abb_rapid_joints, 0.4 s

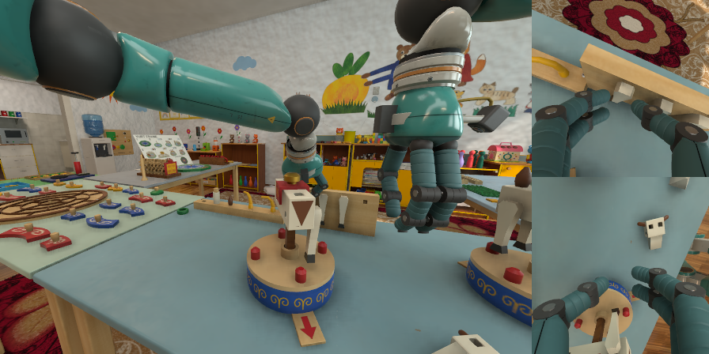R joints 110 65 -80 117 97 -83 -105, 440 -141 153, 0 0 -100, -100 -1 0, 25, tips 0 -22 145, 12 20 147, -12 21 146. L joints 105 30 -82 74 -125 61 -6, 677 -37 95, 58 -12 -81, 4 -98 17, 23, tips 0 21 145, 12 -20 146, -12 -20 146. Torso joints 412. Base. Head 6 12. Camera 192 10 249, 97 11 -21, 11 -99 0
T_ROB_R: MoveAbsJ [110.0,65.2,-80.1,116.9,96.7,-82.8,-104.8], vmax, fine, tool0;
T_ROB_R: g_MoveTo 24.9;
T_ROB_R: Set_thumb [0.0,-21.5,145.3];
T_ROB_R: Set_index [11.5,20.5,146.7];
T_ROB_R: Set_middle [-11.5,20.6,146.5];
T_ROB_L: MoveAbsJ [105.4,29.6,-82.5,73.5,-124.9,61.2,-6.4], vmax, fine, tool0;
T_ROB_L: g_MoveTo 23.4;
T_ROB_L: Set_thumb [0.0,20.9,145.1];
T_ROB_L: Set_index [11.5,-19.5,146.3];
T_ROB_L: Set_middle [-11.5,-19.7,146.1];
Set_torso [412.0];
Set_base [0.0,0.0,0.0];
Set_head [6.3,12.0];

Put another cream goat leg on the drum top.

T_ROB_R: g_MoveTo 25.4;
T_ROB_R: Set_thumb [0.0,-22.3,145.4];
T_ROB_R: Set_index [11.5,20.8,146.7];
T_ROB_R: Set_middle [-11.5,20.1,146.5];
T_ROB_L: MoveAbsJ [105.2,28.2,-82.5,70.4,-124.7,60.0,-7.9], vmax, fine, tool0;
T_ROB_L: g_MoveTo 13.5;
T_ROB_L: Set_thumb [0.0,16.1,145.1];
T_ROB_L: Set_index [11.5,-14.7,146.3];
T_ROB_L: Set_middle [-11.5,-15.4,146.1];
Set_base [0.2,-0.1,0.0];
